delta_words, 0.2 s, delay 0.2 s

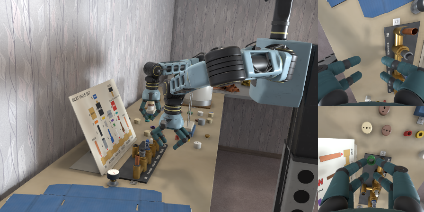R -13 415 1382, 0 100 0, 100 0 -5, 15, tips 19 -15 131, 19 17 132, -19 12 130, -19 -12 130. L 69 427 1043, 1 100 0, -92 1 39, 37, tips 19 27 111, 19 -27 112, -19 -27 111, -19 27 111. Base. Camera 1348, 2 25 97, 100 -7 0

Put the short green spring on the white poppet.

R up 1 near 1 tipaway 0 close 15t500502499i500494498m500499500r500501500 L near 1 tipaway 0 open 1t500500500i500500500m500500500r500500500 B469601498
